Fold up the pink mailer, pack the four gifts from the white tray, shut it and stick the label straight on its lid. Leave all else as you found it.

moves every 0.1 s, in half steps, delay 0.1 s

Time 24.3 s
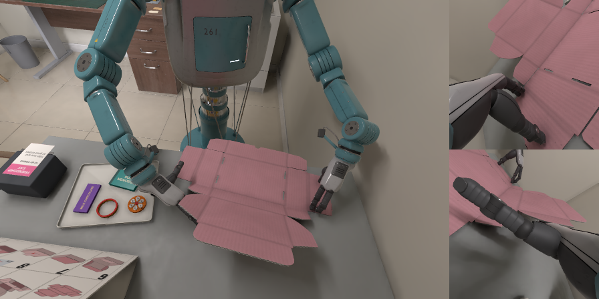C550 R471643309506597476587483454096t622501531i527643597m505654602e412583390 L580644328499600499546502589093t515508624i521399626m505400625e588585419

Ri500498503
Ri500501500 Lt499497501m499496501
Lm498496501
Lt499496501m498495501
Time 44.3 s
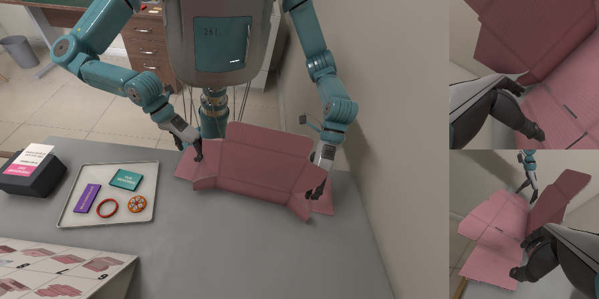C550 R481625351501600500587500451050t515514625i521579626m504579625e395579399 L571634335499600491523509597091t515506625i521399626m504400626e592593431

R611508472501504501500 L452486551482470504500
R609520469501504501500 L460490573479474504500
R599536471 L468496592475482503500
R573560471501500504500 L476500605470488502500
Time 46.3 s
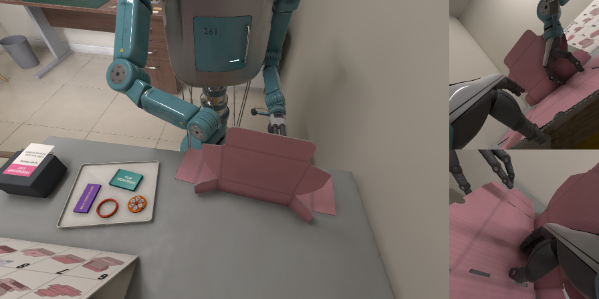C550 R515643340499600501586501449049t515514625i521576625m504579625e433589388 L551636367497565424503576565095t515509624i521399626m504399625e558613490

Ri501516500 L491460455511494500500
Rm501507501 L488466446516492501500t503493502
Ri501514500 L485474441521490501500t506489504
L484486434525490503500t509486505e520504408
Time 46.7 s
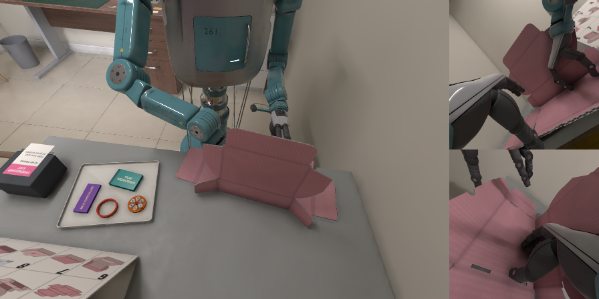C550 R514643340499600500586501449052t516514624i521581625m504582625e433589388 L549629359501572431500569572096t508517621i521399626m504399625e565614482

Rm501505502 L484498431530490504500t510485505e517498397
Rm501504502 L488508435534492502500t509487504e519490395
Rm501503502 L490514442534492502500t508490503e517484399
L492518451534494502500t507490502e517478408
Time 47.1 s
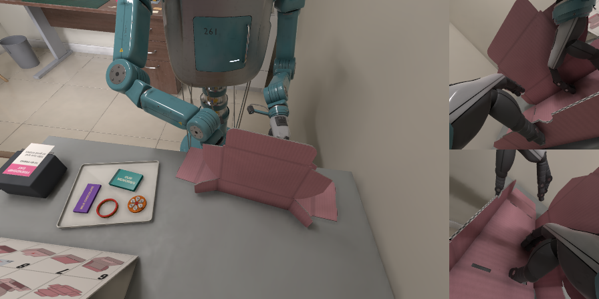C550 R514643340499600500586501449053t516514624i521582625m504582625e433589388 L547629348504586449494551586094t514508624i521399626m504399625e570614462

Ri500510501 L494522458533496504500e515474419
Rm501503502 L495520468524498504500e512476439
L496516476517498503500t505495501e509482456
Rm500502502 L497514480514498503500e507486465
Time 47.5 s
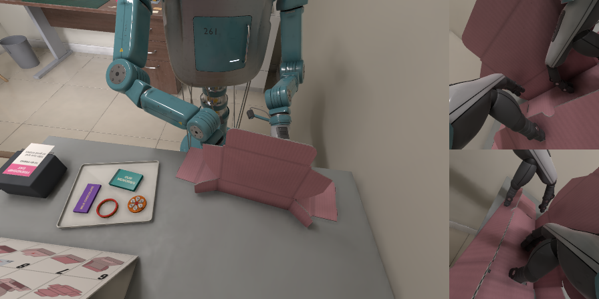C550 R514643340499600500586501449053t516514624i521581626m504582625e433589388 L546632342504595468491532594090t516504625i521399626m504399625e574609445

Ri501510500 L497514480511498503500t505496501e505486469
L497510486506500503500t505496501
Ri501510500 Lt505496501
Rm501502501
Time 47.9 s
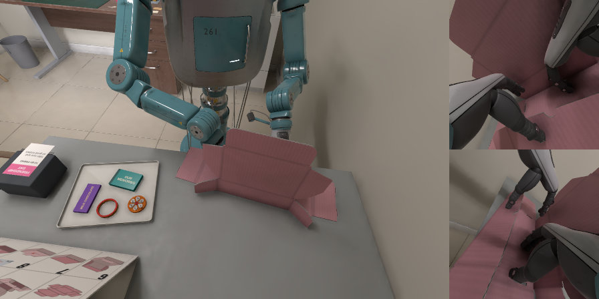C550 R515643340499600500586501449053t516514624i521581626m504581626e433589388 L545634340503597474491526596092t516506625i521399626m504399625e576606439

Ri501509499 L500506494t504497501
hold
Rm500501501
L499506496
Rt499500500i501506500 Lt504497501
hold
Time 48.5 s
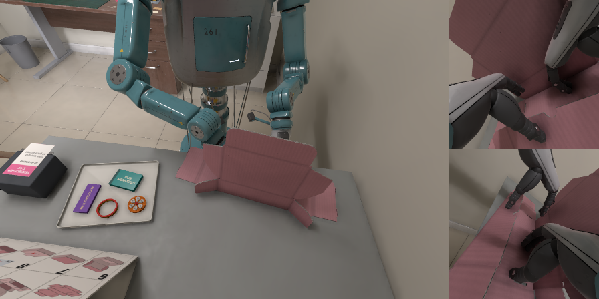C550 R515643340499600500586501449054t515513624i521583625m504581625e433589388 L545634339503597474491526596093t516507625i521399626m504399625e576606439

Ri501505501
Ri501504501
Rm501501502
Ri501503501 Lt503497501
hold
Ri501503501
Ri500502500m500501502
Lt504498500
Ri500502500
Ri500502500 Lt503498500
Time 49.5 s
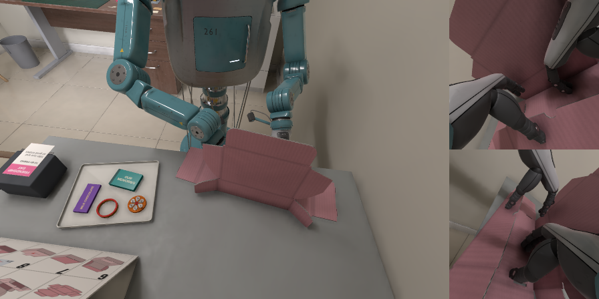C550 R515643340499600500586501449052t515513624i521582626m504580625e433589388 L545634339503597474491526596093t516507624i521399626m504399625e576606439

Ri501501500
Rm501502501
hold
Rm501503502
Ri500500501
Rm500503502
Lt503496502
Ri500499500
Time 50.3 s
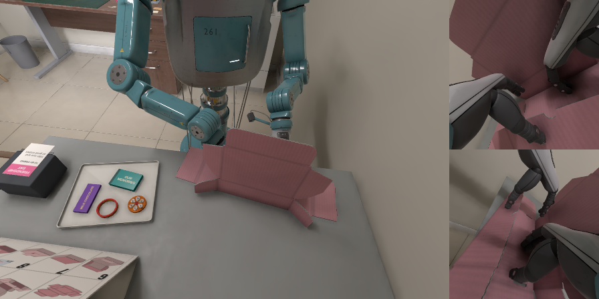C550 R515643340499600500586501449052t515513624i521582626m504580625e433589388 L545634339503597474491526596094t515508624i521399626m504399625e576606439

hold
hold
Rm501504501
Ri500498500
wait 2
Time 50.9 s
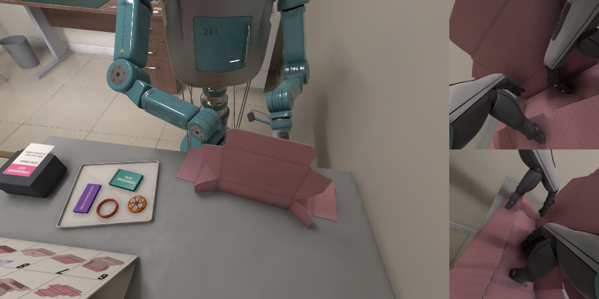C550 R515643340499600500586501449052t515513624i521582625m504580625e433589388 L545634339503597474491526596093t515507624i521399626m504399625e576606439

Ri500497500
Rt501500500m501504502
Ri500496500
Rm501505502
hold
Ri500496501
Ri500495501
Lt504497500
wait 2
Ri501495500
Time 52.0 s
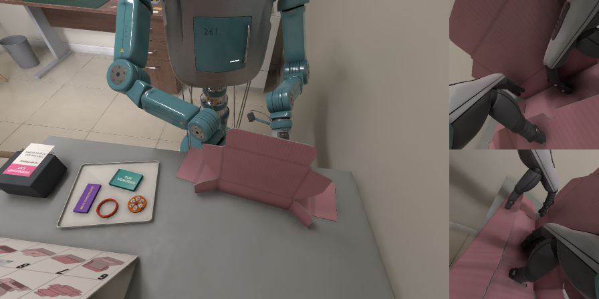C550 R515643340499600500586501449052t515513624i521581626m504580625e433589388 L545634339503597474491526596094t516508624i521399626m504399625e576606439

Rm500506502 Lt503497501
Ri501494500
hold
hold
Ri501494499m500506501
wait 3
Ri500493500m499506502 Lt502496502
Rt499500500
Rm499507502
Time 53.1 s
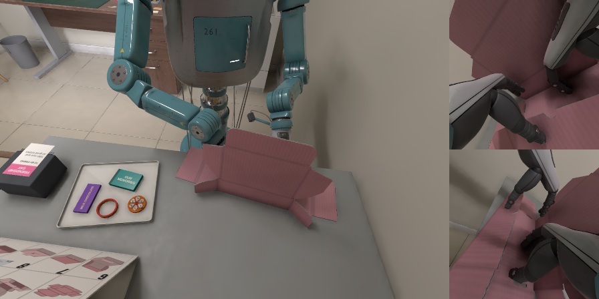C550 R515643340499600500586501449052t515513624i521581625m504580625e433589388 L545634339503597474491526596094t515508624i521399626m504399625e576606439

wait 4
Ri501492501
Rm500507503
hold
hold
hold
Ri501493499
Lt503497501
Rm500507501
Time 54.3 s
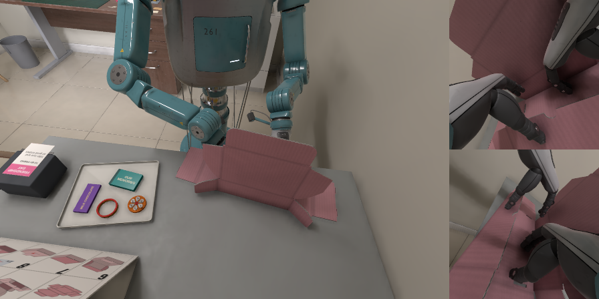C550 R515643340500600500586500449052t515513624i521580626m504580626e433589388 L545634339503597474491526596093t515507624i521399626m504399625e576606439

hold
Ri500497500
Ri500498500
hold
Ri500499500
Rm501505502
Ri499500500 Lt503497500
hold
Ri499501500
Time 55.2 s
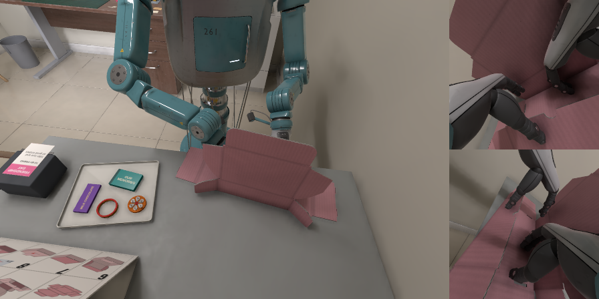C550 R515643340499600500586501449051t515513624i522577625m504581625e433589388 L545634339503597474491526596093t515507624i521399626m504399625e576606439

hold
Ri499502501
Rt501500500m501504503
Ri499503501
hold
Ri499504500m501503502 Lt503496502
Ri499505500 L499504496500498500500
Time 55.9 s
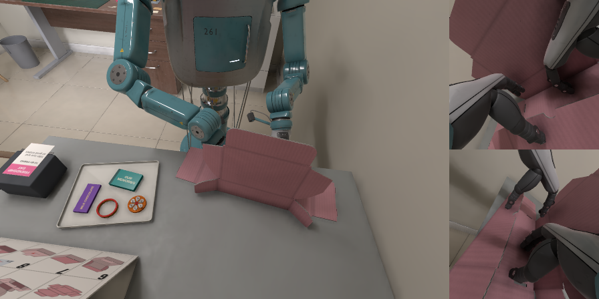C550 R515643340499600500586501449051t515513624i522578625m504582625e433589388 L545634339503597474491526596094t515508624i521399626m504399625e576606439

L503492494494494500500
Ri499505500 L510480493487488499500
Ri499506500 L513478487482482499500e493506507
Rm502502503 L511484483480480497500e497500500
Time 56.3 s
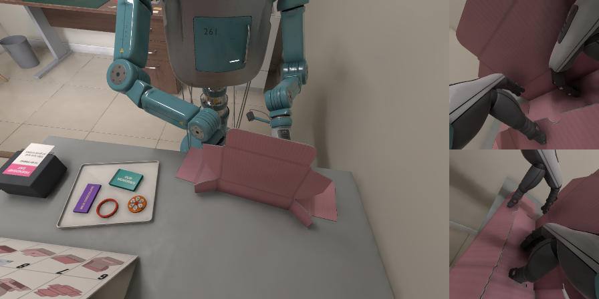C550 R515643340499600500586501449052t515513624i521579625m504582625e433589388 L547631339505595469486531594094t516508624i521399626m504399625e575606440

L505494480484484496500t501495501e499496493
L503504480490488499500e496496490
Ri500502501 L500508483494492500500t501494501e496496487
L500510486497494500500t501494501e498494487
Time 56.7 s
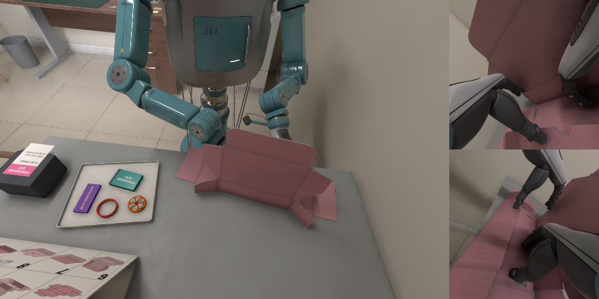C550 R515643340499600500586501449053t515513624i520583625m505581625e433589388 L548629336510592462476540589095t516509624i521399626m504399625e574606439

Rm500502502 L500512486499496499500e497494489
Ri501500500 L500512483499496499500t502492502
Rm500501502 L500512486
Ri501499500 L501512490499498501500t504489503
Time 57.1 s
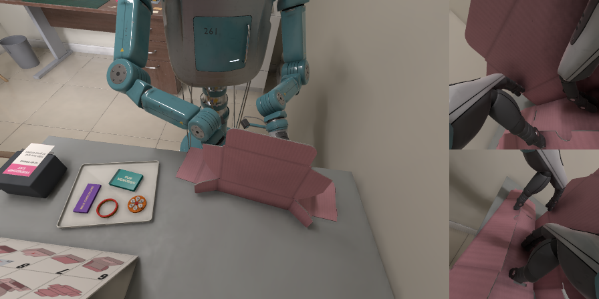C550 R515643340499600500586501449054t515513624i520583626m504581626e433589388 L547630334512592462475540588096t513512623i521399626m504399625e574605436

Lt506487504
Ri501498500 Lt506486504
Lt507485504
Rm500501502
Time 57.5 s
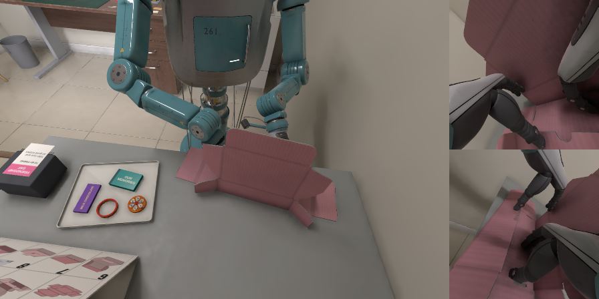C550 R515643340499600500586501449053t515513624i520582626m504581626e433589388 L547630334511592463474539588096t512511623i521399626m504399625e574605436

Ri501497500 Lt508485504
Lt508484504
Lt508484504
Rm501501501 Lt508483504
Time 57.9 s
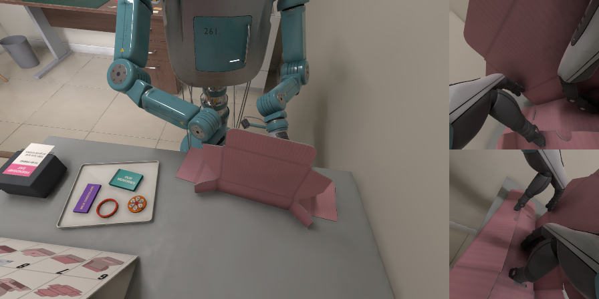C550 R515643340499600500586501449053t515513624i521582626m504581626e433589388 L547630334511592463474539588096t513510623i521399626m504399625e574605436

Ri501497499 Lt509483504
hold
Ri501496500 Lt509482503
Rm500500502
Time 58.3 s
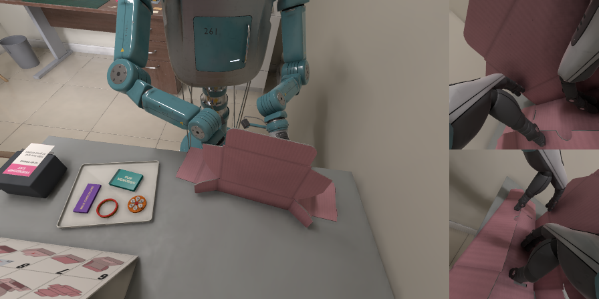C550 R515643340499600500586501449052t515513624i522581625m504581625e433589388 L548630334511592463474539589095t514509624i521399626m504399625e574605436

Rt499500500 Lt509482503
Ri500497500
Ri500497500
hold
Rm501500502 Lt509483503
hold
Rm501499502
Ri500497501
Lt509482503
hold
Ri499497500
hold
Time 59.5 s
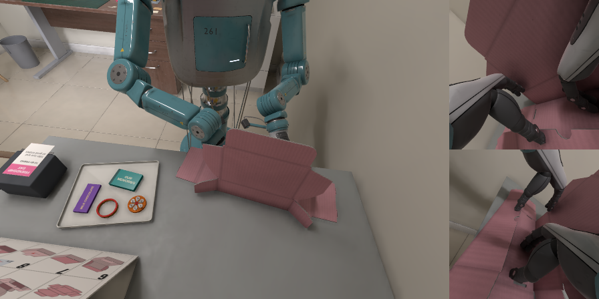C550 R515643340499600500586500449052t515513624i521580626m504581626e433589388 L548630334511592463474539589094t515508624i521399626m504399625e574605436

Lt510482503
L501512490
L501518490
Rm502499501 L500524489
L500528489
Ri500497499 L501532490
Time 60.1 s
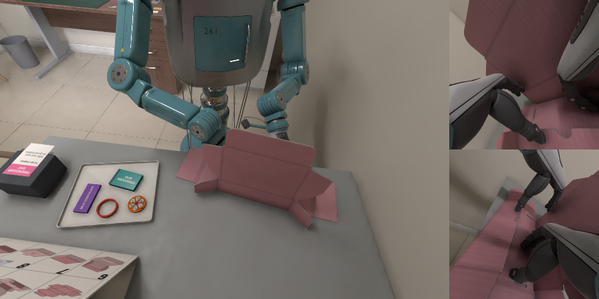C550 R515643340499600500586501449052t515513624i521580626m504581626e433589388 L548630334511592463474539589094t515508624i521399626m504399625e574605436

L500532492
Ri500497499 L501536490
L503538491
L503540491
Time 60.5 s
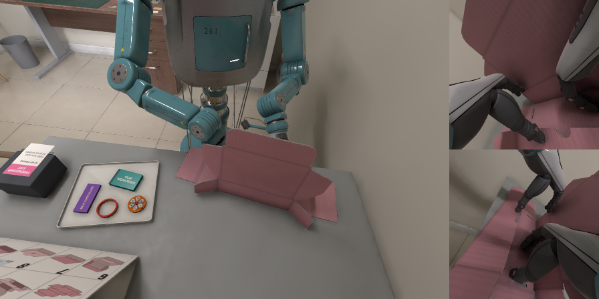C550 R515643340499600500586501449051t515513624i521579625m504581625e433589388 L547631334510593464475538589093t514507624i521399626m504399625e573604435

Ri500500501m501498501
Rt501500500i500501501 Lt511484503
L506540491t512485503
Ri500502500
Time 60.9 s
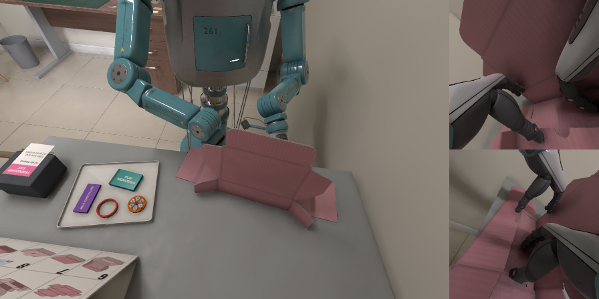C550 R515643340499600500586501449051t515513624i521578625m504582625e433589388 L547631334510593465475537590092t513506625i521399626m504399625e573604435

Rm501497501 L504540490t513485503
Ri500503500
Lt514485503
Rm501496501 L506540491t515485502
Ri501504501
Lt516486502
